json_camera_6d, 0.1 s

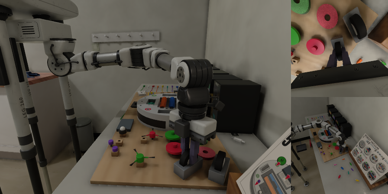R 118 160 441, 3 96 29, 59 22 -77, 16. Base. Camera 339, -2 -96 -29
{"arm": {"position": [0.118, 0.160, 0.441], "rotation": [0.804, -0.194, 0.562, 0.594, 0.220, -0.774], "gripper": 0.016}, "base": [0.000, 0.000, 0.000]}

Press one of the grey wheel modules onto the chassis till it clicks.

{"arm": {"position": [0.118, 0.156, 0.440], "rotation": [0.804, -0.194, 0.562, 0.594, 0.219, -0.774], "gripper": 0.000}, "base": [0.000, 0.000, 0.000]}
